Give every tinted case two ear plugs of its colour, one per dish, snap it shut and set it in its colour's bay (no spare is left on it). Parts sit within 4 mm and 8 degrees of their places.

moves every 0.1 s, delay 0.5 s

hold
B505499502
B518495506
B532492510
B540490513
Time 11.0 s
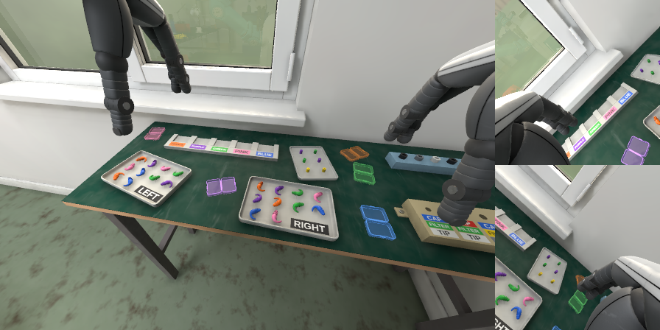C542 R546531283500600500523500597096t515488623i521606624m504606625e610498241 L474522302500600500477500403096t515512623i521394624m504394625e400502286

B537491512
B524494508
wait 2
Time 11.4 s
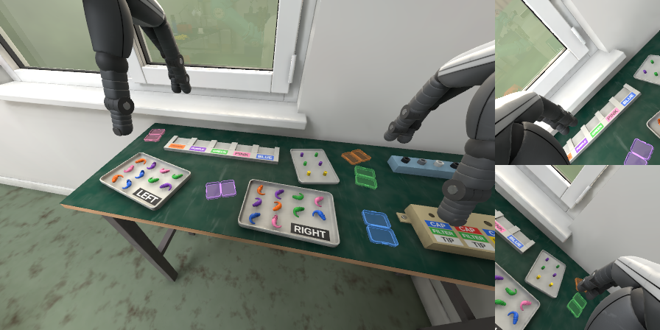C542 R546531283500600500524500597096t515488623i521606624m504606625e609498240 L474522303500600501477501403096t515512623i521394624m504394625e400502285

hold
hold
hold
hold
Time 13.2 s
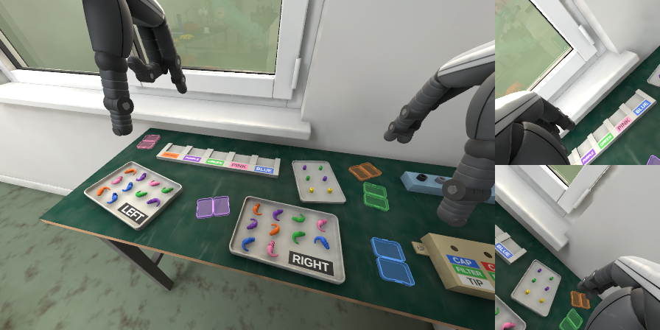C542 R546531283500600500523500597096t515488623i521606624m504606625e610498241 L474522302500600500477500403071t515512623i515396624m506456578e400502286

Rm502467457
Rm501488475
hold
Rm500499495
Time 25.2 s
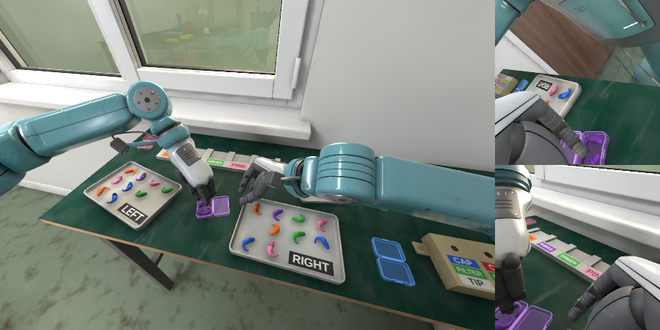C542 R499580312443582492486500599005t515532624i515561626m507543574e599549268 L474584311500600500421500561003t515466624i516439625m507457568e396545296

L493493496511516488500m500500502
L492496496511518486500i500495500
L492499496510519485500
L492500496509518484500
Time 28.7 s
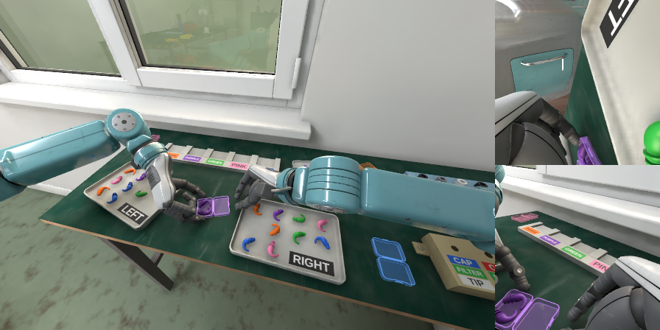C542 R496585311443582492486500599004t516533624i515561626m507543574e598553269 L474586308569572509487501599030t515484624i515422626m507456574e386554285

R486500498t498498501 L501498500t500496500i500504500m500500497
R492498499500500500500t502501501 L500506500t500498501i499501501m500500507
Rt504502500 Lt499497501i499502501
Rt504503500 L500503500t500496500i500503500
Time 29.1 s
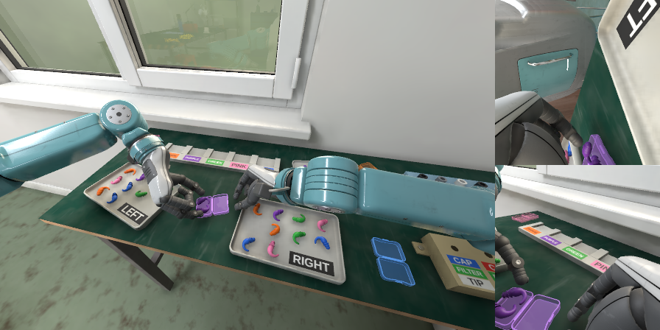C542 R495585311443582492486500599006t514532624i515561626m507543574e597553270 L473581308569572509487501599024t515480624i516427625m507456569e386552286

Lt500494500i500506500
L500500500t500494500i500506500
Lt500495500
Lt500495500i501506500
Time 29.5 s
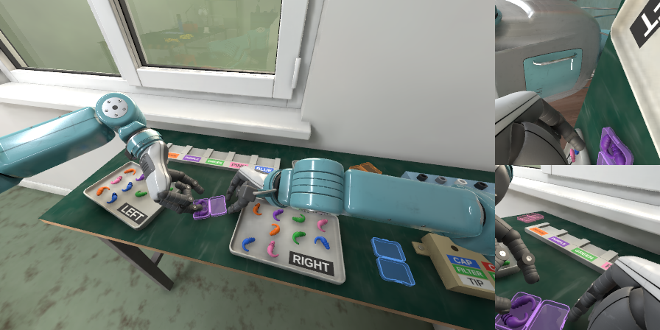C542 R491586311443582492486500599009t510529625i515561626m507543574e593554272 L474579308569572509487501599017t515476624i516431625m507456567e386552286

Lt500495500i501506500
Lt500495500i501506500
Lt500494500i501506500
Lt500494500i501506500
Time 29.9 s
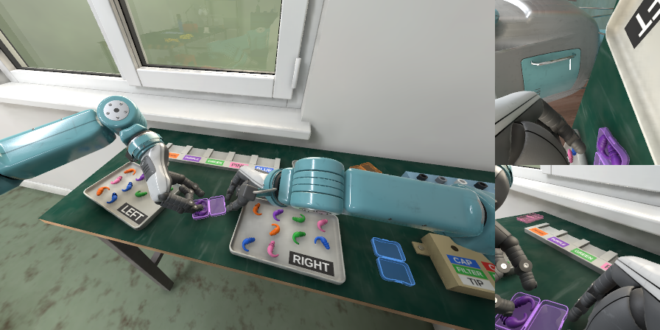C542 R491585311443582492486500599006t514532625i515561626m507543574e593554272 L474580308569572509487501599009t515470625i515436626m507456574e386552286

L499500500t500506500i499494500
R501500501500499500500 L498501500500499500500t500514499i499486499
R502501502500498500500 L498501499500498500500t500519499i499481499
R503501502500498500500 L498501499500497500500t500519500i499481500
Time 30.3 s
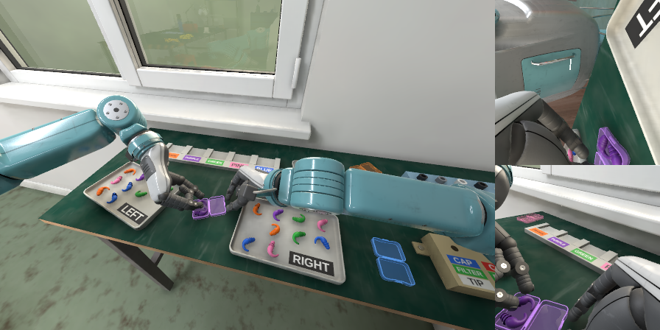C542 R491585311443582492486500599005t514532625i515561626m507543574e593554272 L474580308569572509487501599000t515464625i516443626m507456575e386552286

R503500501500498500500 L497501499500497500500t499518500i499482500
R502500502500498500500 L497501499500498500500t500512500
R502500502500498500500 L497501499500498500500
R503500502500498500500 L498501500500498500500
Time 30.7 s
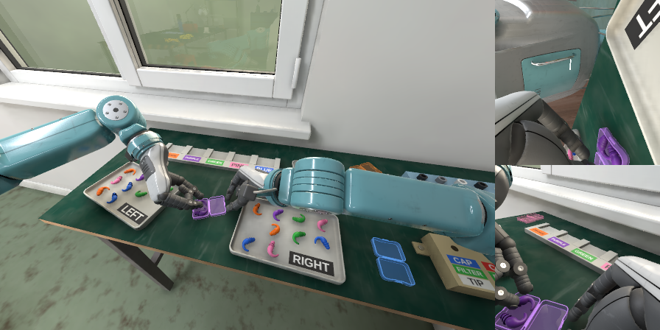C542 R491585311443582491485500599005t514532625i515561626m507543574e593554272 L473580308569572509486501599004t515467625i516440626m507456575e386552285

R502500501 L498502500t500501500
R501500500500499500500 L499503500500499500500
L500505500
R500500500 L500508499
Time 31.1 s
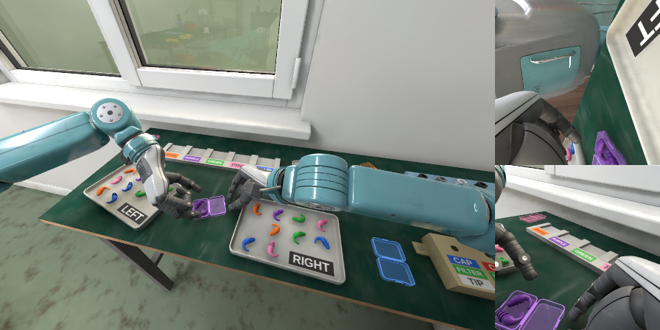C542 R492585311443582490482500598005t514532625i515561626m507543574e594554271 L472581308568572512483501598037t515488625i515418625m507456575e384552284

L500511499
L500512500
L500509501
hold
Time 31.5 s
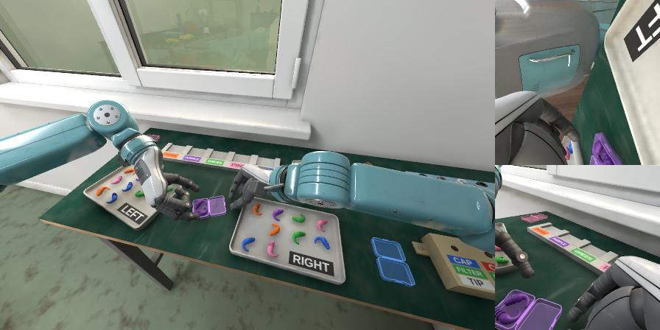C542 R493585312444582488480500598005t514532625i515561626m507543574e595553271 L471581308568572513480501598040t515491624i515416625m507456575e383552282

hold
Lt500497500i500503500
L500500500t500495500i500505500
Li500505500
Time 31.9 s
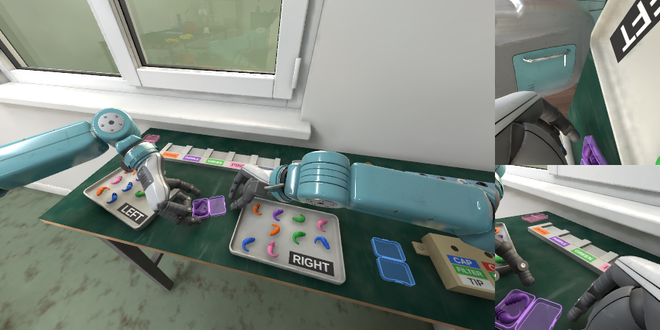C542 R493585312444582488480500598005t514532625i515561626m507543574e595553271 L471586307568572513480501598040t515491624i515416625m507456575e383553282

Lt500496500i500505500
Lt500497500i500505500
Lt500497500i500505500
Lt500499500i500501500
Lt501495499i501504499m500500498
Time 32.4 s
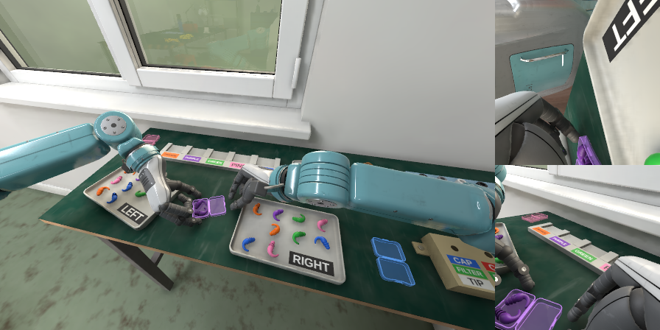C542 R493585312444582488480500598005t514532625i515561626m507543574e595553271 L471587308568572513480501598036t515489624i515418625m507456575e383553282

Li501505499m500500497
Lt500494499i501507499m500500497
Lm500500497
Lt500494500m500500497
Lm500500497
Lt500495500i500504500
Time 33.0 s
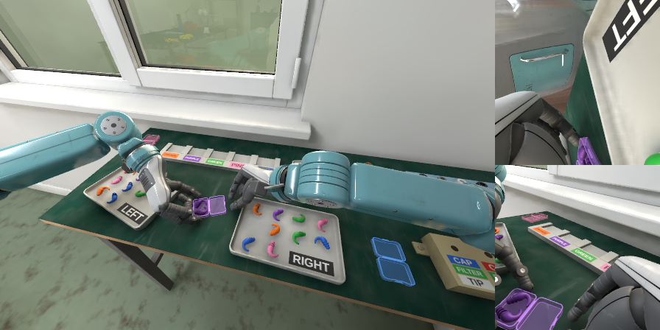C542 R493585312444582488480500598005t514532625i515561626m507543574e595553271 L471587308568572513480501598031t515485624i515423625m507456574e383553282

Lt500498500i500501500m500500501
Lt500501500i500499500m500500502
Li500499500
Lt500502500i500498500
